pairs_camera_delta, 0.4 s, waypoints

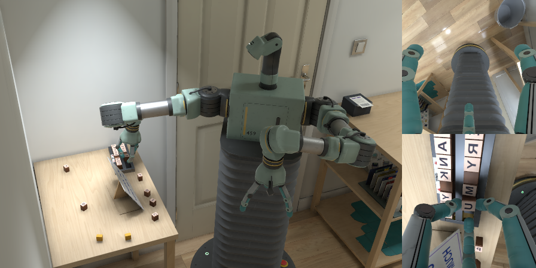R -335 103 2174, -21 83 51, 97 24 0, 27, tips 0 -20 147, 16 10 147, -23 13 146. L 206 211 1494, -4 83 56, -92 19 -33, 142, tips 0 82 147, 71 -41 147, -71 -41 147. Base. Camera 1361, 4 -83 -56

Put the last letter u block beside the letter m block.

R: position x=+1 y=+3 z=+3 rotation rx=+0.5 ry=+1.2 rz=-1.6 grip=-15 thumb thumb_x=+0 thumb_y=+5 thumb_z=-1 index index_x=-4 index_y=-7 index_z=-3 middle middle_x=+1 middle_y=-1 middle_z=+0 | L: position x=+0 y=+0 z=+0 | base forward=+0 left=+0 turn_left=+0.0
